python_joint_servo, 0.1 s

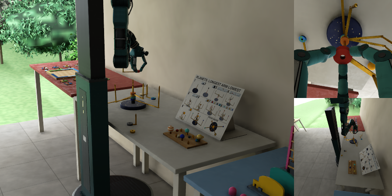R joints -57 -11 136 -40 -106 -127, 262 148 258, 1 -1 -100, -97 26 -1, 28, tips 0 -23 150, 19 11 150, -19 11 150. Torso joints 834. Base. Camera -878 -1993 769, 47 84 -28, 87 -49 0
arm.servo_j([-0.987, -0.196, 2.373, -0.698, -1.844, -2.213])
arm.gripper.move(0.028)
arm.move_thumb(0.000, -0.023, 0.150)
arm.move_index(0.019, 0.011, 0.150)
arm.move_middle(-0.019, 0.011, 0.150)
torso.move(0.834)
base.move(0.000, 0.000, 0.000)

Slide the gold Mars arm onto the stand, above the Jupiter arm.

arm.servo_j([-1.094, -0.184, 2.307, -0.705, -1.837, -2.118])
arm.gripper.move(0.013)
arm.move_thumb(0.000, 0.005, 0.135)
arm.move_index(-0.014, -0.008, 0.126)
arm.move_middle(0.014, -0.007, 0.126)
